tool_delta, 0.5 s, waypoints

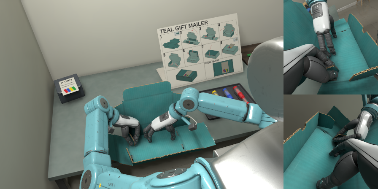R 22 799 617, 0 100 1, -100 0 0, 80, tips 14 2 125, 21 93 126, 4 101 125. L -93 791 601, 6 96 -26, -83 -10 -54, 0, tips 16 -39 124, 22 -51 125, 4 -53 124. Base. Camera 1666, -5 67 74, 100 7 0

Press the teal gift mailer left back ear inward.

R499493522504501500504t500496500i500502500m500499501 L495499516499501500501t501481493i498512495m500505499 B500500500
